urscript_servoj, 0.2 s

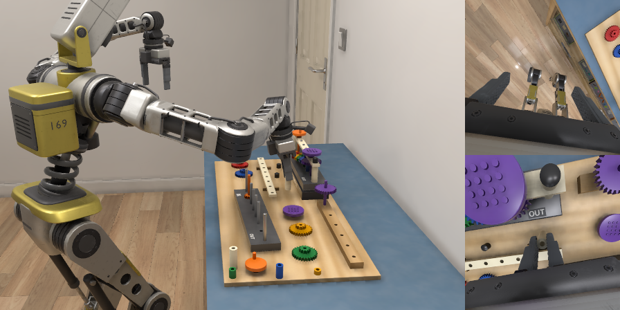R joints 55 68 -55 97 -111 89 62, 460 -412 76, 14 -11 -98, -61 -79 0, 16. L joints 114 35 -86 104 -67 101 -108, 387 116 290, 0 0 -100, 0 -100 0, 110. Torso joints 377. Base. Camera -598 -1260 610, 66 67 -33, 71 -70 -1
servoj([0.9591, 1.1803, -0.9519, 1.6861, -1.9423, 1.5559, 1.0839]) # right
rq_move(219) # right
servoj([1.9828, 0.6130, -1.5064, 1.8191, -1.1637, 1.7712, -1.8811]) # left
rq_move(0) # left
set_torso([0.377])
set_base([0.000, 0.000, 0.0000])

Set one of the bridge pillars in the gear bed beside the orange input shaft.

servoj([0.9919, 1.2298, -0.9182, 1.8093, -1.8902, 1.6402, 1.1502]) # right
rq_move(254) # right
set_base([0.000, 0.000, 0.0003])
